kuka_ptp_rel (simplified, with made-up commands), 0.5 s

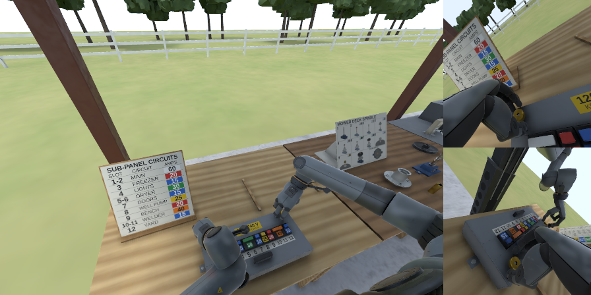R joints 5 71 -19 98 106 -83 -100, 401 -388 77, 1 1 -100, -33 94 0, 32, tips 17 23 124, 26 71 124, 6 71 125, -13 40 67. L joints 14 8 -68 104 -22 -100 87, 398 -61 78, 0 -1 -100, -95 -32 0, 32, tips 17 -22 124, 26 -70 125, 6 -70 124, -13 -41 66. Torso joints 798. Base. Camera 133 -27 707, 76 -24 -61, -30 -95 0

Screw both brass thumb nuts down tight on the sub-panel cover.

R: PTP_REL {A1 13.16, A2 -3.65, A3 -13.04, A4 -2.23, A5 -9.16, A6 -17.32, A7 -26.40}
R: GRIP(31.7)
L: PTP_REL {A1 0.11, A2 -0.85, A3 -0.07, A4 -0.77, A5 -0.40, A6 -0.93, A7 0.80}
L: GRIP(31.7)
